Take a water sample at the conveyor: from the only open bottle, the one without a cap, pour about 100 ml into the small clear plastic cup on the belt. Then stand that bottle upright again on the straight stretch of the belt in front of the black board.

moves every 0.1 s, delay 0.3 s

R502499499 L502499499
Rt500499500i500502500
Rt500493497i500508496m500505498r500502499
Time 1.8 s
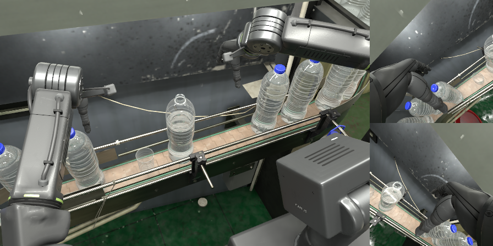C551 R527632402500600500462500593081t513490603i518589604m503590605r489590602l476588586e608597358 L441633367500600500538500407081t513510603i518411604m503410605r489410602l476412586e455610273

Rt499487493i500512493m500512493r500508496l500504497
Rt500483489i500517489m500514491r500512493l499510493
Rt499486489i500516487m500513490r500518488l498515486
Ri500512490m500510492r500513490l498513488
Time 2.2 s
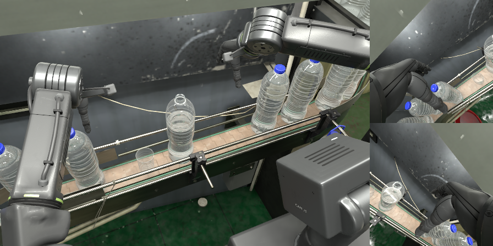C551 R527632402500600500462500593081t512486602i518592603m503592604r489591602l476588586e608597358 L442633367500600500538500407081t513510603i518411604m503410605r489410602l476412586e455610273

Rm500507495r500508493
Rm500504497
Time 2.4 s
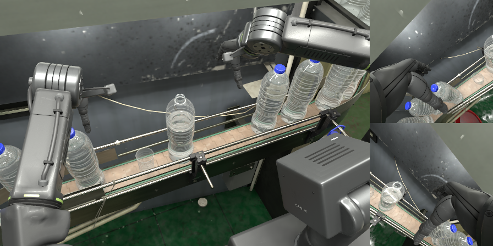C551 R527632402500600500462500593081t512475595i518601598m503602598r489600597l476593582e608597358 L442633367500600500538500407081t513510603i518411604m503410605r489410602l476412586e455610273

Rt501499499l499503496
R500502500500501504500
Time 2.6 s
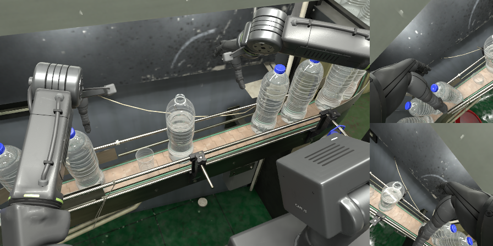C551 R527632402500600500462500593081t511470590i518609591m503608593r489609590l475601575e608597358 L442633367500600500538500407081t513510603i518411604m503410605r489410602l476412586e455610273

R498506500499502509500
R496510500498504514500e514508512
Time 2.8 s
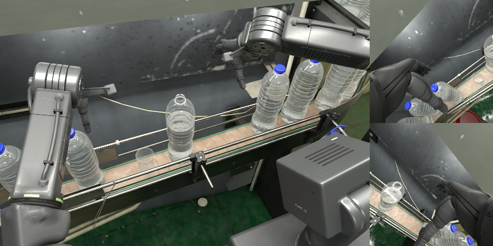C551 R527632402500600500462500593081t511469590i518610590m503611591r489610588l475603573e608597358 L442633367500600500538500407081t513510603i518411604m503410605r489410602l476412586e455610273

R494513501498505518500e518512517
R493514501498505521500e520515520
